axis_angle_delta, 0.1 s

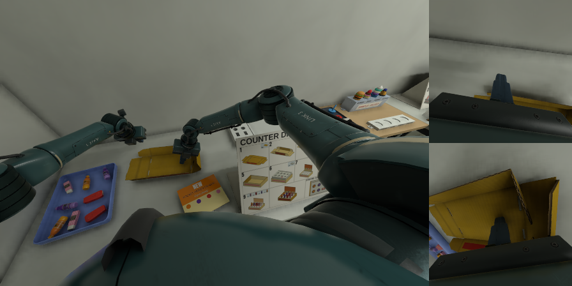R 530 -55 15, 10 34 -94, -27 -90 -35, 0. L 690 98 72, 46 -13 -88, -28 -96 -1, 0. Base. Head -24 47. Camera 100 -32 571, 62 -28 -73, -41 -91 0

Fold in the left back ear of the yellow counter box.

right position: -0.2 -0.3 -1.0; rotation: -0.84 0.55 0.03 0.9; gripper: 0.0
left position: 0.1 0.0 -0.1; rotation: 0.13 0.95 0.29 0.1
base: 0.0 0.0 0.0
head: 0.1 -0.1
